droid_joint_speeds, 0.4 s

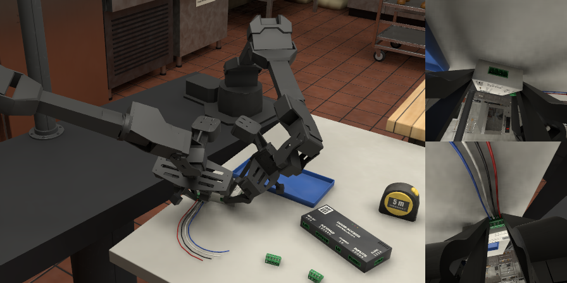R joints 51 35 78 34 56 -76, 332 16 24, -20 49 -85, -94 -35 2, 19. L joints 38 49 59 37 98 -126, 359 80 19, -66 -24 -71, 33 -94 2, 55. Camera 931 -639 634, -58 66 -48, 74 67 3

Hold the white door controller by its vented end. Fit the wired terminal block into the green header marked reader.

[0.01, 0.01, -0.02, 0.00, 0.00, 0.02, 0.86, 0.00, 0.00, 0.00, 0.00, 0.00, 0.00, 0.32]
